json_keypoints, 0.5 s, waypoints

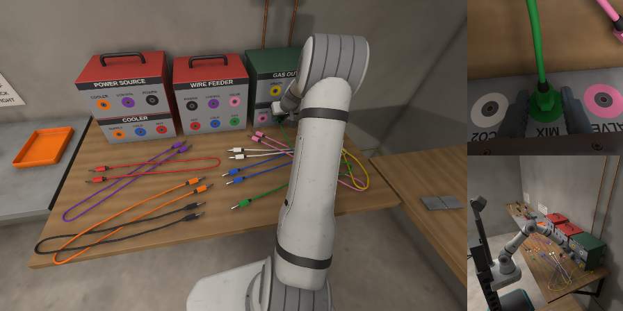R 686 -252 57, 50 -4 -86, 8 100 0, 34. Base. Head -15 47. Camera 1 130 624, 66 -17 -73, -25 -97 0
{"arm": {"points": [625.5, -247.5, 160.6, 683.5, -279.2, 56.9, 688.0, -225.6, 57.0]}, "base": [0.0, 0.0, 0.000], "head": [-0.256, 0.815]}

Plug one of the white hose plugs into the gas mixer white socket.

{"arm": {"points": [616.2, -249.7, 187.9, 675.5, -275.9, 83.3, 675.2, -222.1, 83.5]}, "base": [0.2, 0.0, 0.000]}
